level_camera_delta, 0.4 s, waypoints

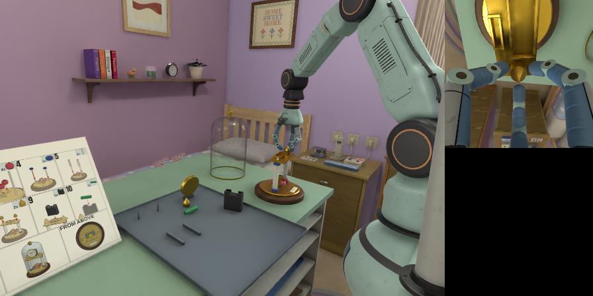R 259 273 1005, 0 100 1, -45 -1 89, 31, tips 0 -23 146, 20 12 146, -21 12 147. Base. Camera 1298, 1 27 96, 100 -3 0

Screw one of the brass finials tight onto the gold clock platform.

R501501499489500495501t500500500i500500500m500500500 B500500500
